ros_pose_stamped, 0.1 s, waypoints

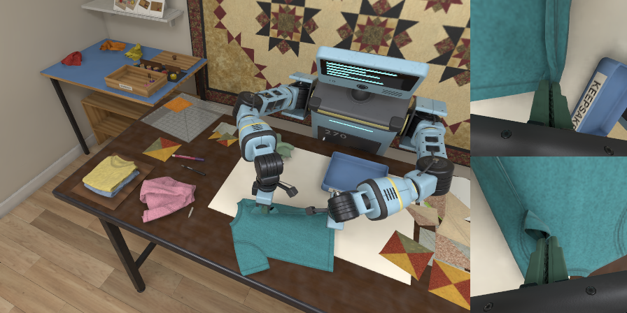R 625 -163 60, 0 0 -100, 97 22 0, 3. L 518 44 34, -54 -12 -84, -82 -18 55, 2. Base. Camera 1242 58 900, -65 -35 -68, -46 89 -1
right_pose: {position: {x: 0.6247, y: -0.1629, z: 0.0602}, orientation: {x: -0.623, y: -0.782, z: 0.000, w: 0.002}}
right_gripper: {position: 0.0026}
left_pose: {position: {x: 0.5180, y: 0.0443, z: 0.0336}, orientation: {x: 0.747, y: -0.600, z: -0.178, w: 0.226}}
left_gripper: {position: 0.0024}
base: {forward: 0.0000, left: 0.0000, turn_left: 0.000}

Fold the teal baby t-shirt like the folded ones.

right_pose: {position: {x: 0.6311, y: -0.1638, z: 0.0550}, orientation: {x: -0.623, y: -0.782, z: -0.001, w: 0.002}}
right_gripper: {position: 0.0000}
left_pose: {position: {x: 0.5196, y: 0.0435, z: 0.0328}, orientation: {x: 0.745, y: -0.599, z: -0.184, w: 0.231}}
left_gripper: {position: 0.0000}
base: {forward: 0.0003, left: 0.0004, turn_left: 0.000}
